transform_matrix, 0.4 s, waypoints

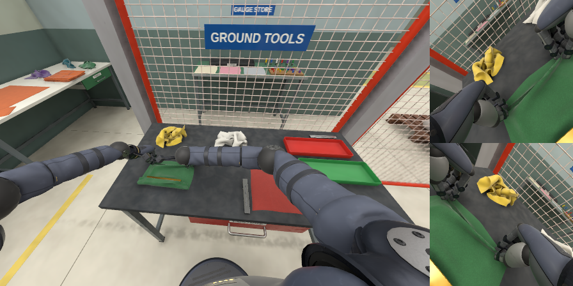R 601 2 866, 0 0 -100, 99 -12 0, 0, tips 15 38 126, 21 52 126, 4 50 126, -12 49 122, -28 49 109. L 671 177 865, 0 0 -100, -85 52 -1, 0, tips 15 -38 125, 22 -51 126, 4 -52 125, -12 -49 122, -28 -50 109. Base. Head -15 45. Camera 128 -21 1479, 68 -18 -71, -26 -97 0
right matrix: 0.118 0.993 0.002 0.601 0.993 -0.118 0.001 0.002 0.001 0.002 -1.000 0.866; gripper: 0.000; thumb: 0.015 0.038 0.126; index: 0.021 0.052 0.126; middle: 0.004 0.050 0.126; ring: -0.012 0.049 0.122; little: -0.028 0.049 0.109
left matrix: -0.520 -0.854 0.004 0.671 -0.854 0.520 -0.005 0.177 0.002 -0.006 -1.000 0.865; gripper: 0.000; thumb: 0.015 -0.038 0.125; index: 0.022 -0.051 0.126; middle: 0.004 -0.052 0.125; ring: -0.012 -0.049 0.122; little: -0.028 -0.050 0.109
base: 0.000 0.000 0.000
head: -0.260 0.786

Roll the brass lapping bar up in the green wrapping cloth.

right matrix: 0.120 0.993 -0.013 0.600 0.993 -0.120 0.004 0.002 0.003 -0.013 -1.000 0.867; thumb: 0.020 0.078 0.105; index: 0.018 0.029 0.115; middle: 0.005 0.038 0.120; ring: -0.012 0.047 0.122
left matrix: -0.518 -0.855 -0.006 0.671 -0.855 0.518 0.008 0.178 -0.004 0.009 -1.000 0.867; thumb: 0.017 -0.061 0.116; index: 0.020 -0.038 0.120; middle: 0.004 -0.044 0.123; ring: -0.012 -0.047 0.122; little: -0.027 -0.049 0.109
head: -0.259 0.787
